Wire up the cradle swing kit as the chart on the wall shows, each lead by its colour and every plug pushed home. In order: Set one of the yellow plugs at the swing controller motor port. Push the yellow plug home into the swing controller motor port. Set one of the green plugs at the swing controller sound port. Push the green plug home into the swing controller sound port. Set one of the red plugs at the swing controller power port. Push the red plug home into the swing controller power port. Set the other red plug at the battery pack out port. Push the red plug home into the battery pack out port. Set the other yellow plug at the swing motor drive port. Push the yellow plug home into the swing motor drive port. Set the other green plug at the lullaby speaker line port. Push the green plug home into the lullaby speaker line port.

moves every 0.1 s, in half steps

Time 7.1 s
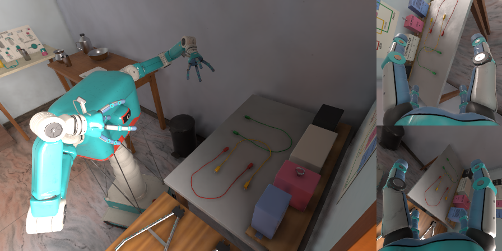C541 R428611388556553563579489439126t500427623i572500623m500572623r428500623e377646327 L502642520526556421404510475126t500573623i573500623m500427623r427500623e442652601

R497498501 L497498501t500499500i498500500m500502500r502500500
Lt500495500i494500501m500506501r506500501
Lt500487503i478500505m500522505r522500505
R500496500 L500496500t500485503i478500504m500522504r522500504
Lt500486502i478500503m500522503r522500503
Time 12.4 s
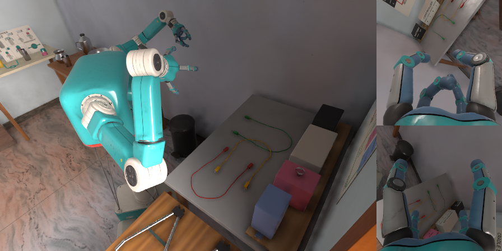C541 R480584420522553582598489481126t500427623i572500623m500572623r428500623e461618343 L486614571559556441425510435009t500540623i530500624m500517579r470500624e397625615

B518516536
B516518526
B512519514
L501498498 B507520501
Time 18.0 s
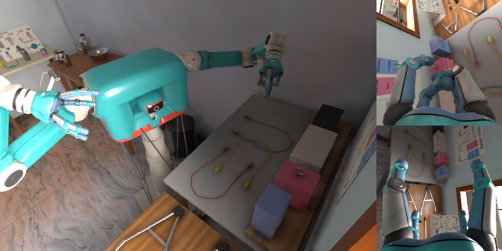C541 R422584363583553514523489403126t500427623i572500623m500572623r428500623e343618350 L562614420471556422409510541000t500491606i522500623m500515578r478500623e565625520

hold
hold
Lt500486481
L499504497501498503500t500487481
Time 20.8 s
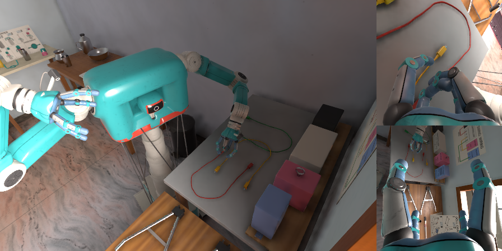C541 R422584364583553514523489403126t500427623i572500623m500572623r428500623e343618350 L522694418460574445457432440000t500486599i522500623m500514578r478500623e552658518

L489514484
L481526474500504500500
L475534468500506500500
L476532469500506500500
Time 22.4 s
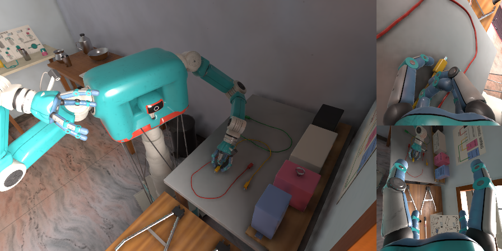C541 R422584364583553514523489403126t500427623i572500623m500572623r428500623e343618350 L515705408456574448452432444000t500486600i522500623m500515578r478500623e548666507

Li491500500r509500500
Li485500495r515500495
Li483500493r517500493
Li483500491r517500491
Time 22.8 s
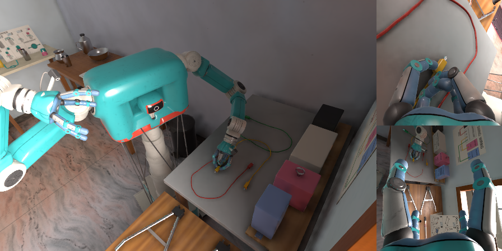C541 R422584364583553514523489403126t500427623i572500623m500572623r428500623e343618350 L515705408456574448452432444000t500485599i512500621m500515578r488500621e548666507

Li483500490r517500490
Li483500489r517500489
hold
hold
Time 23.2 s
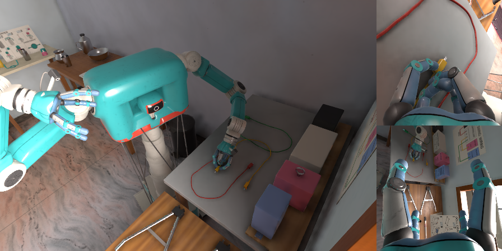C541 R422584364583553514523489403126t500427623i572500623m500572623r428500623e343618350 L515705408456574448452432444000t500485599i511500620m500515578r489500620e548666507

hold
hold
L499480502
L499458502
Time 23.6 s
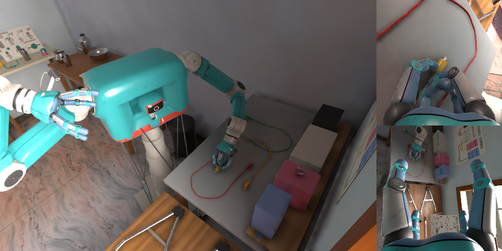C541 R422584364583553514523489403126t500427623i572500623m500572623r428500623e343618350 L515704408456574448452432444000t500485599i511500620m500514578r489500620e549665507

L505434503
L514420508500498500500
L529422518500488500500
L541432525500474500500
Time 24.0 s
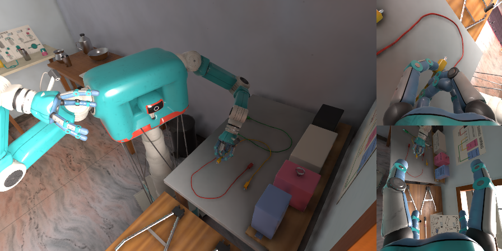C541 R422584364584553514523489403126t500427623i572500623m500572623r428500623e343618350 L518689409459574446454432442000t500485599i511500620m500514578r489500620e554659508

L546450528502462501500
L549466527500454500500
L550480526499452502500
L552486527499452502500
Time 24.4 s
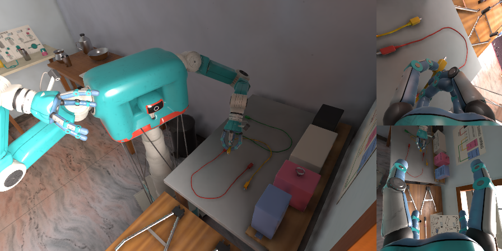C541 R422584364584553514523489403126t500427623i572500623m500572623r428500623e343618350 L529681415477574436475432431000t500485600i511500620m500515578r489500620e555655519

L552490527500452500500
L553494525500452500500
L555498524500452500500
L557502525500452500500
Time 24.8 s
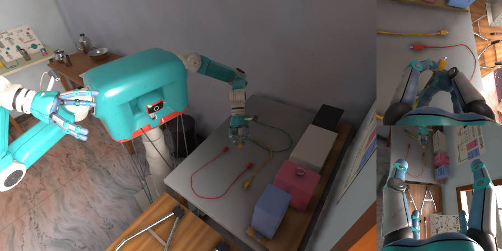C541 R422584364584553514523489403126t500427623i572500623m500572623r428500623e343618350 L541680420501573432501432427000t500485598i511500620m500514578r489500620e552656526

L559504526500454500500
L558506524500454500500
L561508523500454500500
L564510522500456500500
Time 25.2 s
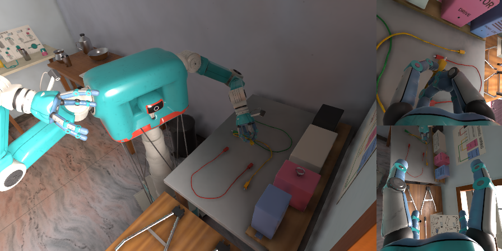C541 R422584364584553514523489403126t500427623i572500623m500572623r428500623e343618350 L555682426524573436526432432000t500485599i511500620m500515578r489500620e548659530

L565514523500458500500
L569516521501458498500
L571520517501460498500
L572522516500462500500
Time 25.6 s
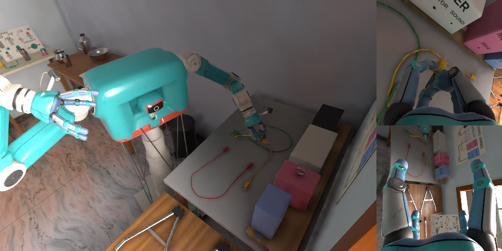C541 R422584364584553514523489403126t500427623i572500623m500572623r428500623e343618350 L571686430542573447545432443000t500485600i511500620m500515577r489500620e545663529

L571526510500468500500
L565526504500476500500
L554526495500486500500
L540522492501494498500
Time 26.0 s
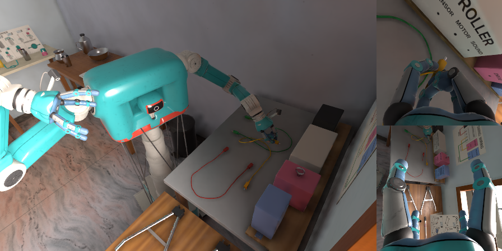C541 R422584364584553514523489403126t500427623i572500623m500572623r428500623e343618350 L585692432551574455556432452000t500485598i511500620m500514578r489500620e544666525

L520512494
hold
L500498500
hold
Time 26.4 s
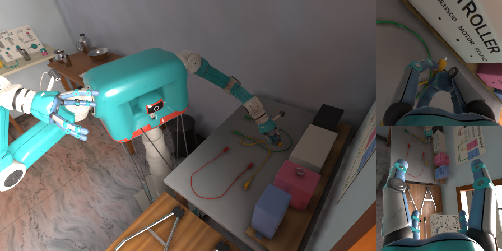C541 R422584364584553514523488403126t500427623i572500623m500572623r428500623e343618350 L588694431552573456555432452000t500485599i511500620m500515578r489500620e545666524

hold
hold
L500496500
L508498491499498502500
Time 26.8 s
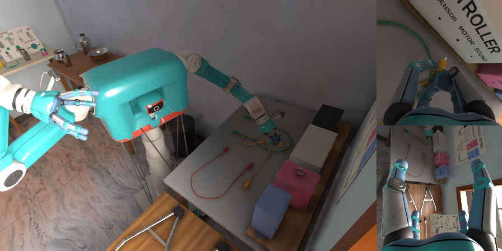C541 R422584364584553514523489403126t500427623i572500623m500572623r428500623e343618350 L588694431552573456555432452000t500485599i511500620m500515577r489500620e545666524

L519498481
L524500475
L524498475
L520498479
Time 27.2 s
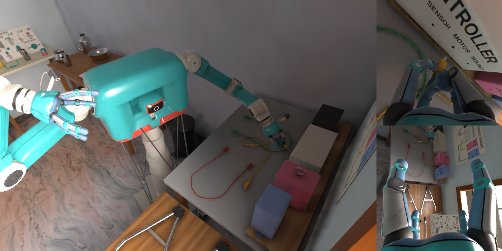C541 R422584364584553514523489403126t500427623i572500623m500572623r428500623e343618350 L593694426552574456556432453000t500485599i511500620m500515578r489500620e546666518

L514498485
L505498491500498500500
L501498498
hold
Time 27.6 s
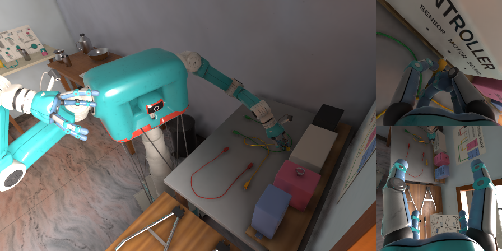C541 R422584364584553514523489403126t500427623i572500623m500572623r428500623e343618350 L594695423552574457557432453000t500485599i511500620m500515577r489500620e547666515

hold
L508498495502500501500
L513498489501502503500
L514498488
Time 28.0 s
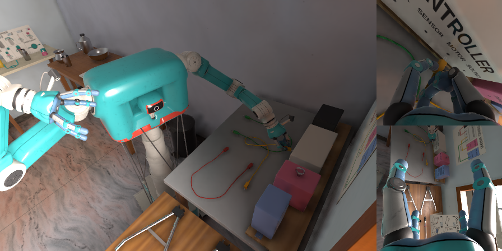C541 R422584364584553514523489403126t500427623i572500623m500572623r428500623e343618350 L596695422551574457557433453000t500485599i511500620m500515577r489500620e548665513

L512496491500500500500
L510496492
L512496491
hold
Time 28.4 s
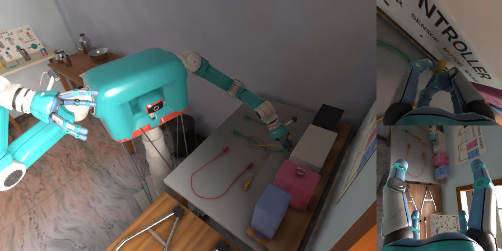C541 R421584364584553514523488403126t500427623i572500623m500572623r428500623e343618350 L598694421551575457558434452000t500485599i511500620m500515577r489500620e549664511

hold
L504500498
hold
hold
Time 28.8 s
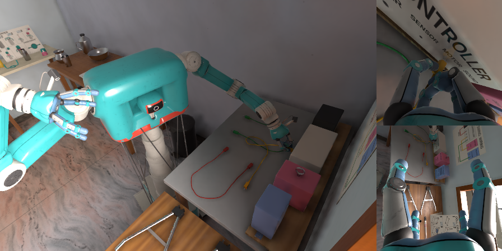C541 R421584364584553514523488403126t500427623i572500623m500572623r428500623e343618350 L598694420551575457558433452000t500485599i511500620m500515577r489500620e549664511

hold
Li509500499r491500499
hold
Li509500499r491500499
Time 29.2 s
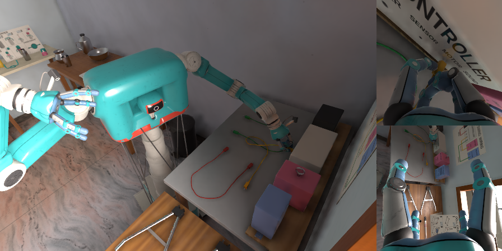C541 R422584364584553514523489403126t500427623i572500623m500572623r428500623e343618350 L599695420551575457557433453000t500485598i515500618m500515577r485500619e549664511

Li509500501r491500501
Li503500503r497500503
Li498500503r502500503
hold
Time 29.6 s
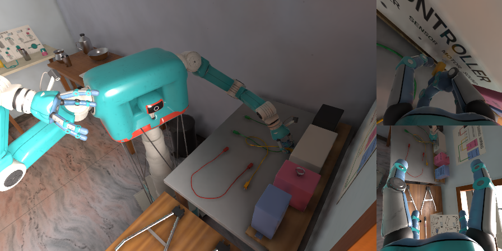C541 R422584364584553514523489403126t500427623i572500623m500572623r428500623e343618350 L599695420551575457557433453000t500485599i521500621m500515577r478500621e549664511

Li497500502r503500502
hold
Lr501500501
hold
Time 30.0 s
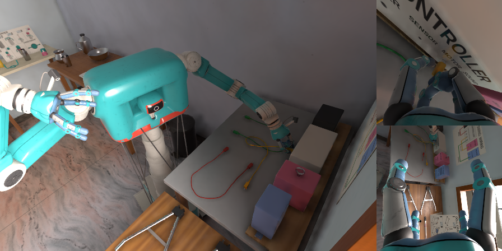C541 R422584364584553514523489403126t500427623i572500623m500572623r428500623e343618350 L599695420551575457557433453000t500485600i519500623m500515577r481500623e549664511

hold
L480502514
L462506524499500497500
L471504520
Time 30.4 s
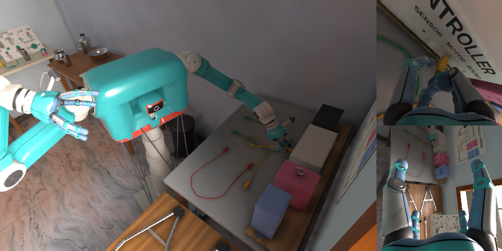C541 R422584364583553514523489403126t500427623i572500623m500572623r428500623e343618350 L595696422552574457557433453000t500485598i518500623m500515577r482500623e547666514

hold
hold
hold
L499496502i491500500r508500500
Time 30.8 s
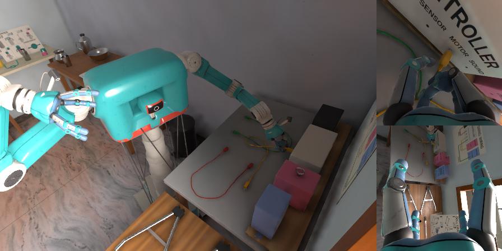C541 R422584364583553514523489403126t500427623i572500623m500572623r428500623e343618350 L594696423552574457557433453000t500485599i518500623m500515577r482500623e547666515

Lr509500500
Li491500500r509500500
Li494500500r507500500
Li496500500
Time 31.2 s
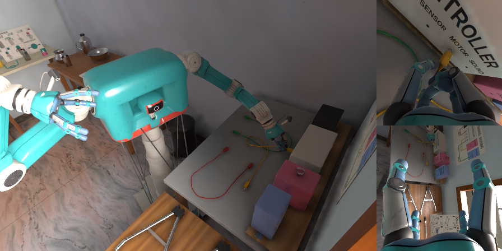C541 R422584364584553514523489403126t500427623i572500623m500572623r428500623e343618350 L594696423552574457557433453000t500485600i509500623m500515577r491500624e547666515

hold
Li496500499r504500498
Li494500498r506500497
Li493500497r507500496
Li492500496r508500495
Li492500495r510500495
Li491500494r511500494
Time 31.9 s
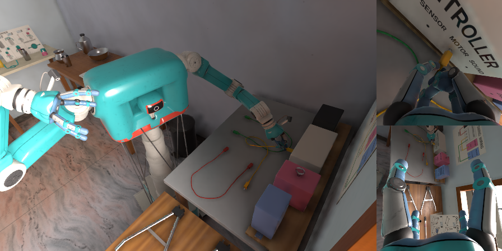C541 R422584364584553514523489403126t500427623i572500623m500572623r428500623e343618350 L594696423552574457557433453000t500485599i508500624m500515577r492500624e547666515

hold
L504498498
L509496496
L510494495i498500500r501500500
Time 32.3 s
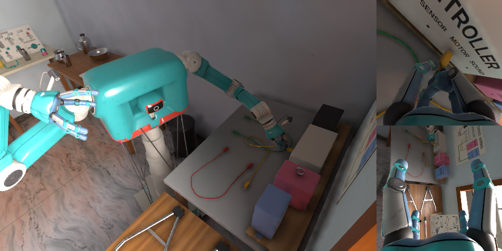C541 R421584364584553514523488403126t500427623i572500623m500572623r428500623e343618350 L594696423552574457557433452000t500485598i508500623m500515577r493500623e547666515

L515492490i497500500
L518492485i496500500r502500500
L520490482i496500500r504500499
Lr507500497
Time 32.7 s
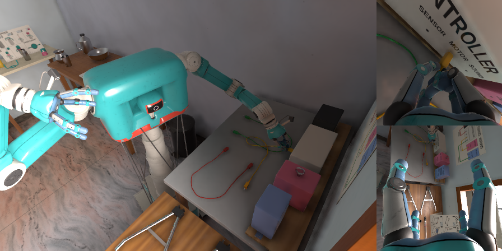C541 R421583364584553513523488403126t500427623i572500623m500572623r428500623e343618350 L596696423551575458558434452000t500485599i506500623m500515577r491500625e548665513

L511494486r509500495
L506496490
L501498494
L500500496
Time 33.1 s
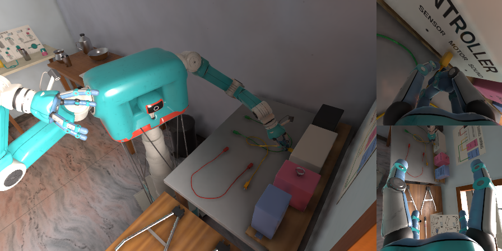C541 R421584364584553514523488403126t500427623i572500623m500572623r428500623e343618350 L595696423552574457557433452000t500485599i507500624m500515577r491500624e547666514

L501500494498502499500
Li500500498r503500498
Lr505500498
Li509500500r492500500
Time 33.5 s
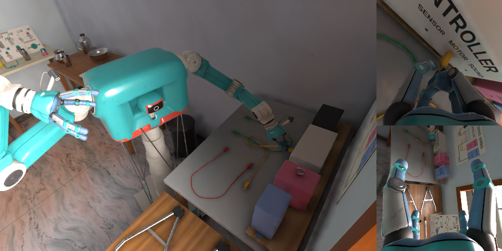C541 R422584364584553514523488403126t500427623i572500623m500572623r428500623e343618350 L595696423552574457557433452000t500485598i509500623m500515577r492500624e547666514

Li509500500r491500500
Li509500500r491500500
Li511500501r490500501
Li507500501r493500500
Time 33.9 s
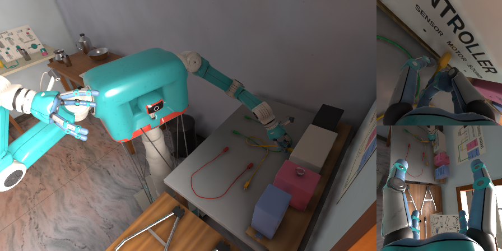C541 R422584364584553514523489403126t500427623i572500623m500572623r428500623e343618350 L596696422552574457556432452000t500485599i520500623m500515577r481500624e547666513

Lr496500500
Li501500500
hold
hold
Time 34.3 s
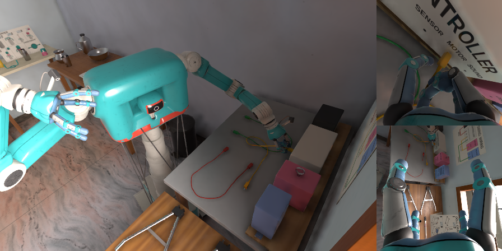C541 R422584364584553514523489403126t500427623i572500623m500572623r428500623e343618350 L596696422552574457556433452000t500485599i522500624m500515577r479500624e547666514

hold
L489478510
L480456518
L472434527
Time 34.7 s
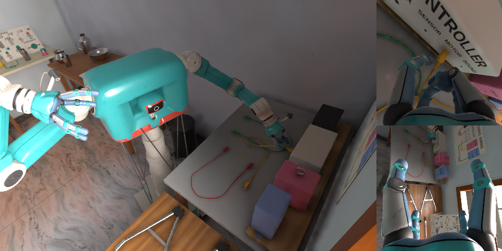C541 R422584364583553514523489403126t500427623i572500623m500572623r428500623e343618350 L593690424552574457556432452000t500485598i522500624m500515577r479500624e548665516

L465420530
L463408534
L463406534
L463406534
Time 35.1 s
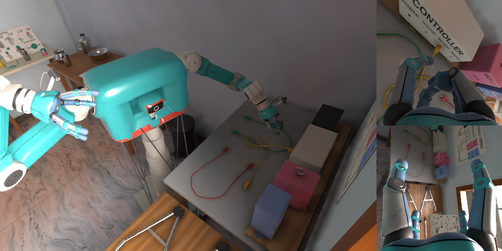C541 R422584364584553514523489403126t500427623i572500623m500572623r428500623e343618350 L585671431552574456556432453000t500485599i522500624m500515577r479500624e551659521

L465408530
L470420526
L477438519
L487464511
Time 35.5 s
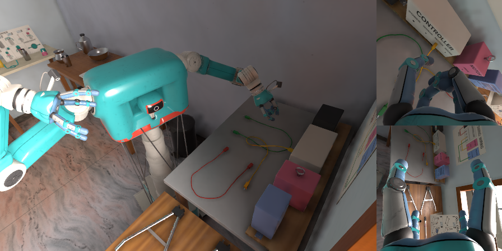C541 R422584364584553514523489403126t500427623i572500623m500572623r428500623e343618350 L579656436552573456556432453000t500485600i522500624m500515576r479500624e555652522

hold
hold
hold
hold
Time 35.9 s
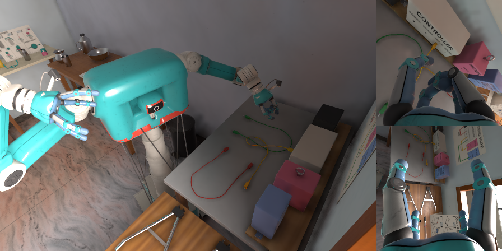C541 R422584364584553514523489403126t500427623i572500623m500572623r428500623e343618350 L579655436552574457556432453000t500485598i522500624m500515577r479500624e555652522

L498498499
L496498495500504500500
L492500490499508502500
L486500485499510502500e504492500
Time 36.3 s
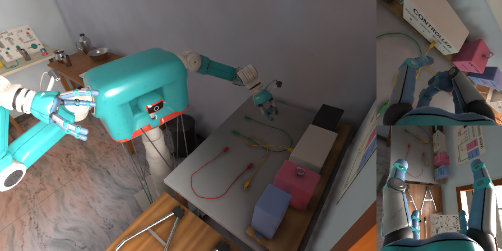C541 R422584364584553514523489403126t500427623i572500623m500572623r428500623e343618350 L578656435549574454555433451000t500485599i522500624m500515577r479500624e555652521

L481502477498514503500e507486500
L477502472498516503500e508488498
L472506469497520505500e508486498
L467506466496522507500e510482499
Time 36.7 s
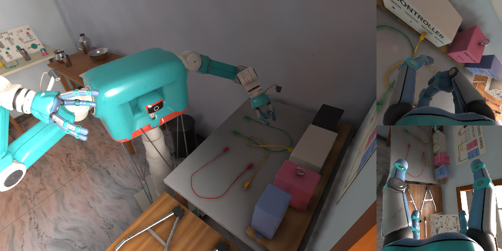C541 R422584364584553514523489403126t500427623i572500623m500572623r428500623e343618350 L572657428541575447550433445000t500485598i522500624m500515577r479500624e557649521

L462508466495524509500e509480501
L456510464494526510500e511478502
L451512465493526512500e511474502
L448512466492526516500e512472500
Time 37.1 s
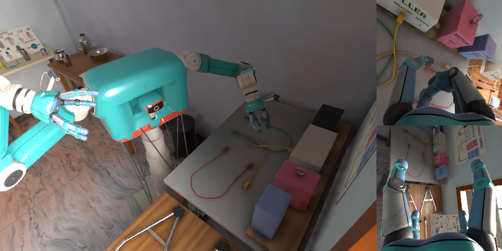C541 R422584364583553514523489403126t500427623i572500623m500572623r428500623e343618350 L562660420524575438545435439000t500485599i522500624m500515577r479500624e560644520

L448512471493526519500e512468503
L446512474492526521500e512466503
L446510477491524523500e512464503
L449508481489520526500e511460502
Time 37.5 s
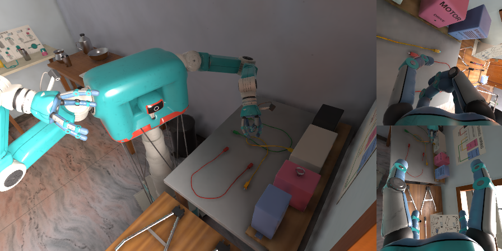C541 R422584364584553514523488403126t500427623i572500623m500572623r428500623e343618350 L550663413500572431544438435000t500485600i522500624m500515576r479500624e562636520

L453506485490516529500e510458506
L461502488488510532500e508460507
L471498490486504534500e506460509
L480490490484500535500e506458506
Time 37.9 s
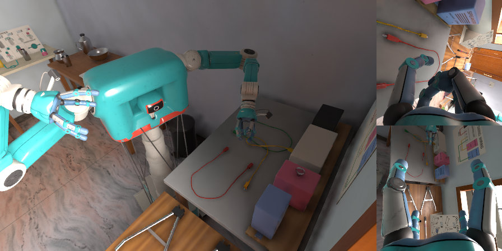C541 R422584364584553514523489403126t500427623i572500623m500572623r428500623e343618350 L542664410479563425554443438000t500485598i522500624m500515577r479500624e564628521

L491482488480494537500e505460508
L507470481476486539500e504460505
L523458474473478540500e503466502
L539450467472472539500e503476495
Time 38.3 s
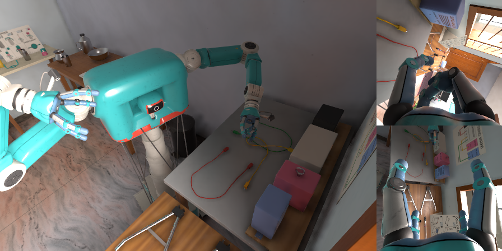C541 R422584364584553514523489403126t500427623i572500623m500572623r428500623e343618350 L545656405474541412576452456000t500485599i522500624m500515576r479500624e565619522

L551444463470466538500e503484490
L562442460469462535500e505490484
L568444462471460532500e505492480
L575450461475456529500e506498475
